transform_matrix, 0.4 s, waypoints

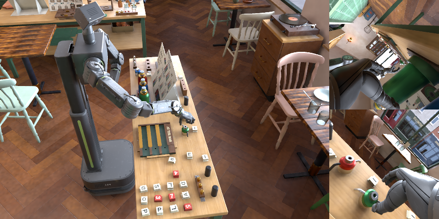R 599 -282 98, 0 0 -100, 100 9 0, 58, tips 12 4 105, 20 75 105, 5 74 105, -8 34 56, -18 33 50. L 280 -16 110, 100 -2 0, 2 100 -1, 81, tips 12 10 103, 18 -89 104, 3 -90 105, -10 -88 103, -24 -86 87. Base. Camera 308 -1495 1312, 9 74 -66, 99 -13 -1
right matrix: -0.094 0.996 0.003 0.599 0.996 0.094 0.000 -0.282 -0.001 0.003 -1.000 0.098; gripper: 0.058; thumb: 0.012 0.004 0.105; index: 0.020 0.075 0.105; middle: 0.005 0.074 0.105; ring: -0.008 0.034 0.056; little: -0.018 0.033 0.050
left matrix: 0.001 0.016 1.000 0.280 -0.006 1.000 -0.016 -0.016 -1.000 -0.006 0.001 0.110; gripper: 0.081; thumb: 0.012 0.010 0.103; index: 0.018 -0.089 0.104; middle: 0.003 -0.090 0.105; ring: -0.010 -0.088 0.103; little: -0.024 -0.086 0.087
base: 0.000 0.000 0.000

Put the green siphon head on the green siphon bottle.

right matrix: -0.094 0.996 0.003 0.596 0.996 0.094 0.000 -0.283 -0.001 0.003 -1.000 0.084; thumb: 0.013 0.004 0.105; middle: 0.006 0.075 0.105
left matrix: 0.001 0.011 1.000 0.293 -0.001 1.000 -0.011 -0.016 -1.000 -0.001 0.001 0.111; thumb: 0.012 0.007 0.104; index: 0.018 -0.086 0.105; middle: 0.003 -0.086 0.105; ring: -0.011 -0.087 0.102; little: -0.023 -0.086 0.087
